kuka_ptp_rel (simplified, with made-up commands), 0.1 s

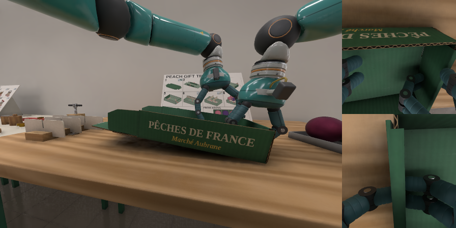R joints 127 66 -92 113 103 -70 -20, 477 -108 17, -1 14 -99, -2 99 14, 5, tips 0 -11 129, 12 11 131, -12 11 131. L joints 131 30 -88 59 -58 90 -34, 542 -49 72, -25 -12 -96, 3 -99 12, 96, tips 0 60 144, 12 -53 147, -12 -52 147. Torso joints 334. Base. Camera 178 20 117, 97 21 -12, 21 -98 0

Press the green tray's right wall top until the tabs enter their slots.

R: GRIP(5.0)
R: SET_thumb({thumb_x 0.0, thumb_y -3.0, thumb_z 1.0})
R: SET_index({index_x 0.0, index_y 2.0, index_z 0.0})
R: SET_middle({middle_x 0.0, middle_y 2.0, middle_z 0.0})
L: PTP_REL {A1 -0.09, A2 -0.02, A3 -0.02, A4 -0.02, A5 -0.05, A6 -0.07, A7 -0.04}
L: GRIP(80.1)
L: SET_thumb({thumb_x 0.0, thumb_y -1.8, thumb_z 0.2})
